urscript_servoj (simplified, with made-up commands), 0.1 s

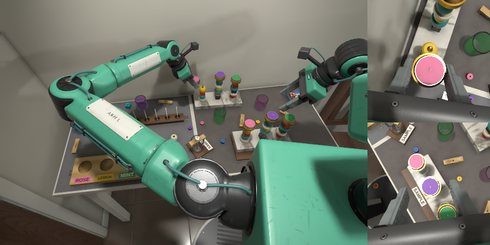R joints 117 33 -105 124 -74 48 6, 439 16 270, 6 49 -87, 99 -13 0, 61. L joints 101 65 -110 98 113 -56 136, 619 335 153, 19 -46 -87, -92 -38 0, 45. Torso joints 633. Base. Camera -59 250 788, 57 13 -81, 15 -99 -4
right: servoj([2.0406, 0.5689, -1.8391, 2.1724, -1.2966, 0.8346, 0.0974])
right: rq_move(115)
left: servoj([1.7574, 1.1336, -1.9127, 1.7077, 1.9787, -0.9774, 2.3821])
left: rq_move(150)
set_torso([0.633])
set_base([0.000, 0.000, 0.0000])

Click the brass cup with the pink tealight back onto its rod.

right: servoj([2.0408, 0.5698, -1.8385, 2.1721, -1.2953, 0.8352, 0.0961])
left: servoj([1.7780, 1.0895, -1.9464, 1.7036, 1.9831, -0.9470, 2.4111])
left: rq_move(177)
